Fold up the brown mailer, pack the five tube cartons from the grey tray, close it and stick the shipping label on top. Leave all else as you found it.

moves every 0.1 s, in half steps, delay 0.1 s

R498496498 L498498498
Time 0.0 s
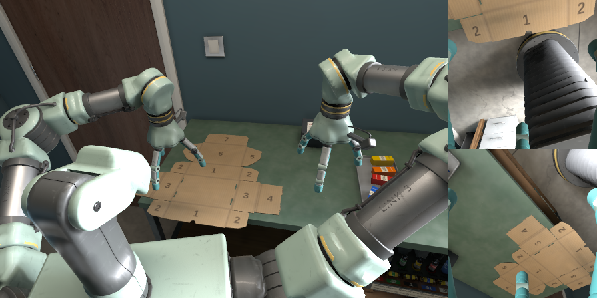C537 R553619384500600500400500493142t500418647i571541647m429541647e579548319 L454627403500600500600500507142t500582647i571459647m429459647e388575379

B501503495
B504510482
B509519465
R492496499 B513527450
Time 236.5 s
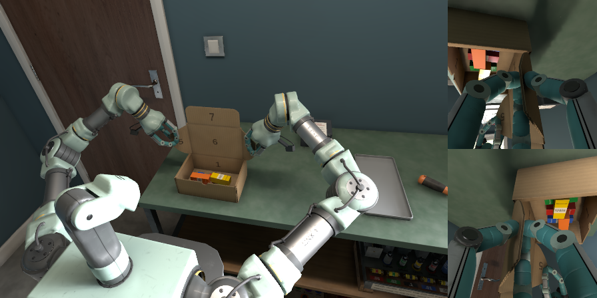C537 R511648443462585535414481452000t500488646i506501647m496503645e563626364 L442649463551585509453519586000t500510646i507497646m496495645e356631429

R478506485484538516500 L509504475478462495500e507520505
R478506487486536516500 L511504477478462495500
R478506487484536516500m515490489 L511506477478462495500
R477508489483538518500 L513508480479464493500
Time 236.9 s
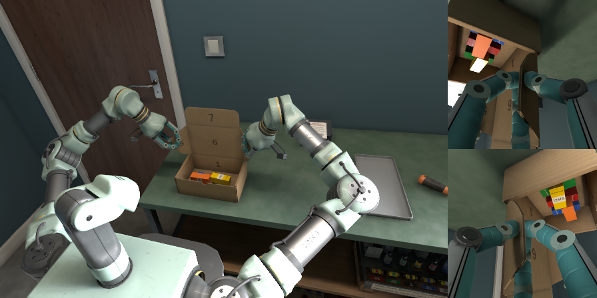C537 R508649441462585537408471473000t500489646i506501647m496504645e563627364 L444649460552585510437529572000t500510646i507497646m497494646e357633430

R479510491483538518500m514488489 L515508482477464493500m512514489
R479510493483538518500 L514510484475462493500m511517489
R478512495483538518500m510483490 L516510484475462493500m509519490
R476512495481538520500 L516512484475462493500m506521491
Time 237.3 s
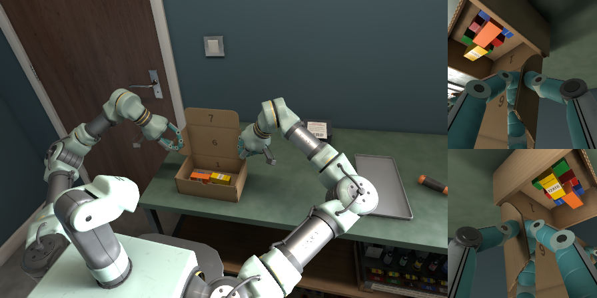C537 R504649439463584539408461497002t500489646i506501647m499509644e563629364 L446649457552584513424539552003t500510646i507498646m501489644e358635430

R479514493481538520500m507478490 L516514484475464493500m504524491
R481516493483534518500i480492486m505476490 L514516486477468493500
R483520492488528517500i481492487m503475491 L512518485479472493500i483507489m500527492
R483522492488526517500i481493488m501473492 L510520487479474493500
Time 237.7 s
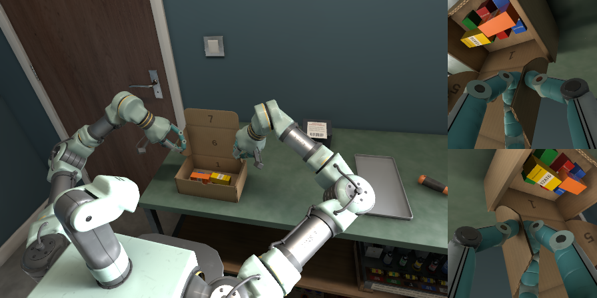C537 R500649439465583543415453522004t500487646i505500647m504513643e562630366 L449649454553583517417547529006t500511646i506498646m505486643e360637431

R485524490490522517500 L508524487481478493500t501485492i484505490
R488530486499510508500t501515493i483495489 L502528486495490493500
R494536483510496499500 L496534483509504495500t501484492
R496540481517486492500 L494538483519512496500t501484492
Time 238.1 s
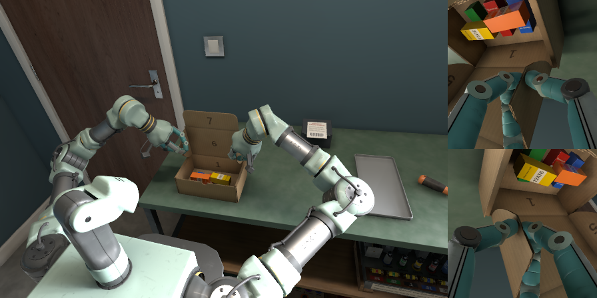C537 R498650438467582547419450530005t500487646i503500647m504513643e563631366 L451650452553582521416550519007t500512647i505498646m507485642e360638431

R498540482519484491500 L494540485523516497500t501484491i484505489
R500540486520484489500 L493538489525516497500t502484492
R502538488522484487500t501515492i483494488 L493538491525516497500t502484492i483506489
R501538490524484485500 L493536493526516499500t502485492m498528493
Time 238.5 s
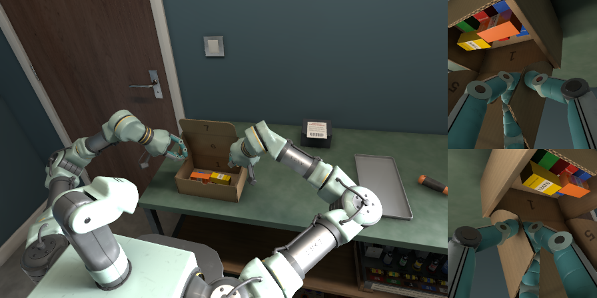C537 R497655435470575558411455512003t500487646i503501647m503512644e567637360 L449655449557575533419544539005t500511646i505498646m505486643e354645429

R500536488524484485500t501515492 L493534491528518500500t502485492
R500538486524484483500t501515493 L491538491528518502500t502484492i483506488
R500540486522484483500t501515493m502474491 L493538489528516502500t502484492
R499532490513488490500t500513494i484492488m507483492 L495532493518512502500t500487493i485508489m505518492
